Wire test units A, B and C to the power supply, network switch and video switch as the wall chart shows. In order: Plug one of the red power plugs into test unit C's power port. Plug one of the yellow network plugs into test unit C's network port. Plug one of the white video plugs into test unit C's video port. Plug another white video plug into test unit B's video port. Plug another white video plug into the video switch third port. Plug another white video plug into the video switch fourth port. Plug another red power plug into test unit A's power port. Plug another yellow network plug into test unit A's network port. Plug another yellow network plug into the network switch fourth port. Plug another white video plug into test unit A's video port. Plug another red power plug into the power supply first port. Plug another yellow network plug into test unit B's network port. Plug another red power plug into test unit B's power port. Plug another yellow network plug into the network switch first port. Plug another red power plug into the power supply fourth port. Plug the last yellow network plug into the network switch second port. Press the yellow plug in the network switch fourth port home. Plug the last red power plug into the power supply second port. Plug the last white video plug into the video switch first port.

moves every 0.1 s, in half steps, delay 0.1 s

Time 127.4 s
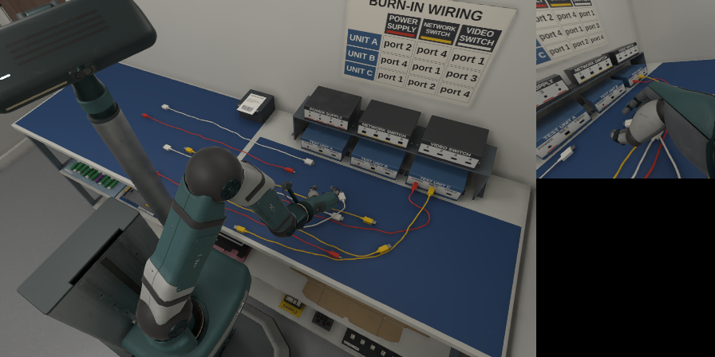C552 R516714406506551586600500492022t515521624i515573625m506543574e461608339

R450490537500488500500
R476496518
R492500507500498500500
R497500503
R497500501
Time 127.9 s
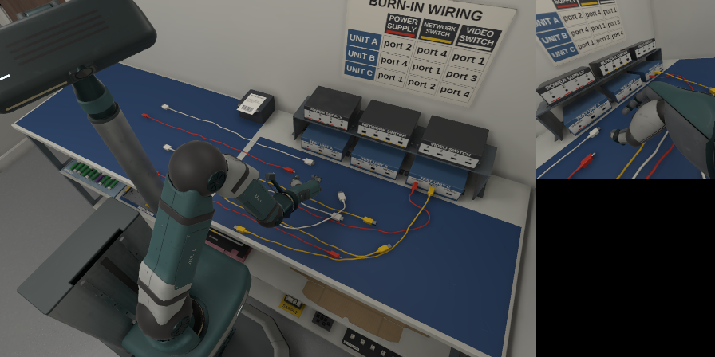C552 R505711414498551586600500502022t515521624i515573625m506543574e455606340

hold
hold
B507500500
B518500501
B531500501
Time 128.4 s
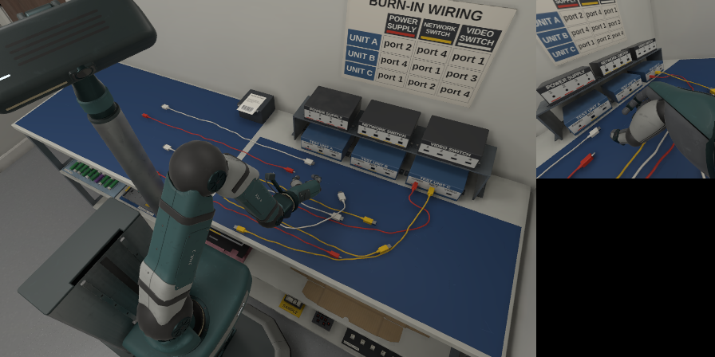C552 R507711413498551586600500502022t515521624i515573625m506543574e458606339

R503500497 B542500502
B552500502
B558500503
B561500503
B562500504
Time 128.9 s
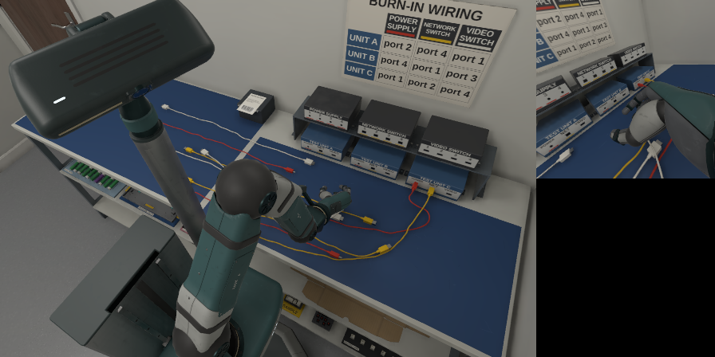C552 R532711399497551586600500503022t515521624i515573625m506543574e483606325

B559500503
B554500503
B546500503
B536500502
B524500501
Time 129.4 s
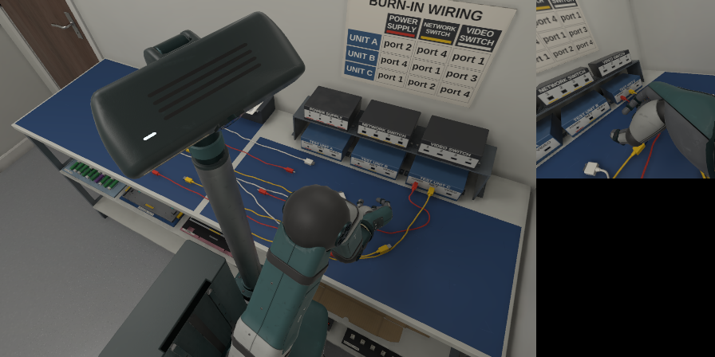C552 R553711387496551586600500504022t515521624i515573625m506543574e503606313

B511500500
hold
hold
R482522511500496500500 B500500500
R463546523500490500500
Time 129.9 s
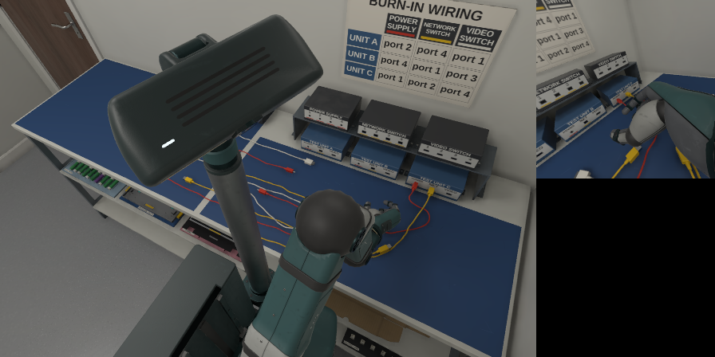C552 R556712385496551586600500505022t515521624i515573625m506543574e508606310

R445564534500486500500
R434572538500484500500
R443564533500486500500
R457548527500490500500
R476526515502494501500
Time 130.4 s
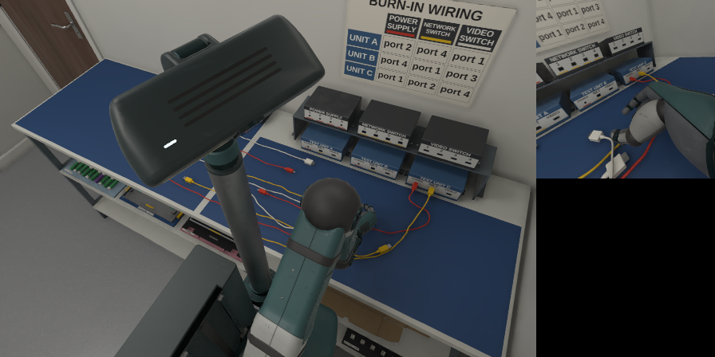C552 R541730395485551584598500518022t515521624i515573625m506543574e511619327

R489508504
hold
hold
R492502527500496500500
R486508555500492500500
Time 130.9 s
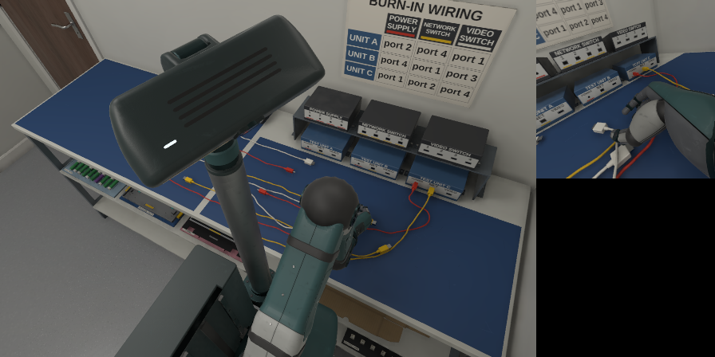C552 R539731397483551584598500520022t515521624i515573625m506543574e510621329

R483514561500492500500
R485516552500492500500
R489520534
R494522517500498500500
R499514506
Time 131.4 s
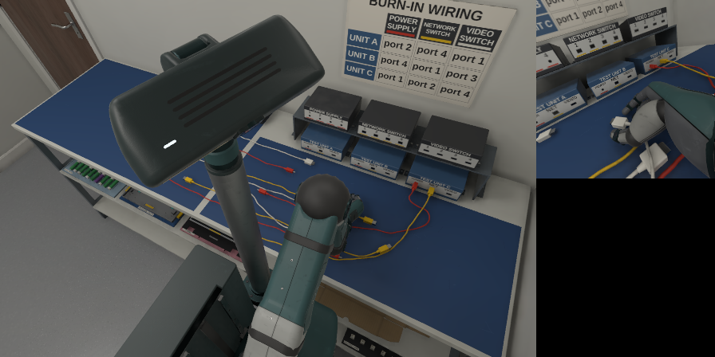C552 R535736409478551583597500525022t515521624i515573625m506543574e509627335

R499504502
Rt499500500
hold
Rt499505500i500496500
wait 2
Rt499505500i500495500
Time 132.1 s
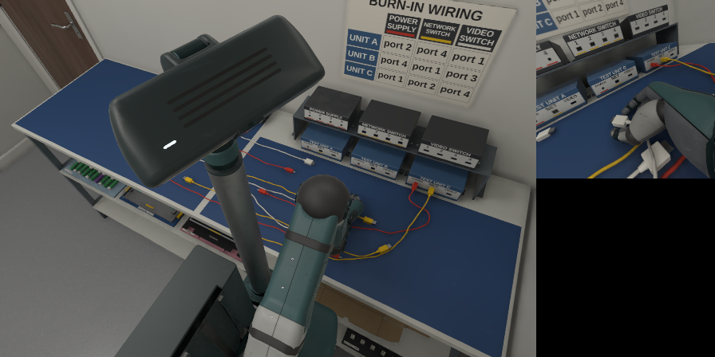C552 R536736410478550583597500525017t516525625i516571625m506543574e509628335

Rt499505500
Rt499505500i500495500
Rt499505500i500494500
Rt499505500i500494500
Rt499506499i500493499
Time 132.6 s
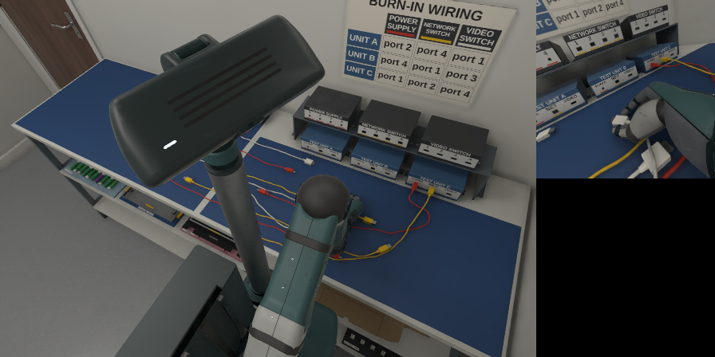C552 R536736410478550583597500525010t516531625i516567626m506543574e509628335

Rt499506499i500492499
Rt499503499i500494499
Rt500509497i501488496m500500498
Rt501515495i502482494m500500497
Rt501518494i503481493m500500497
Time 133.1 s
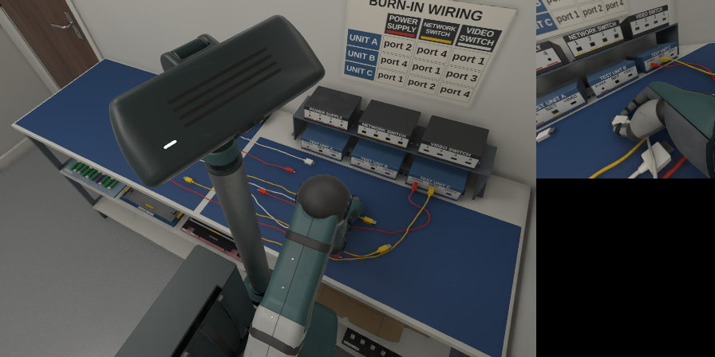C552 R536736410478550583597500525006t516533624i516564626m507543572e509628335

Ri502482494m500500497
Rm500500497
R498498499t500517494m500500497
R499474497
R502444496t501517494m500500497
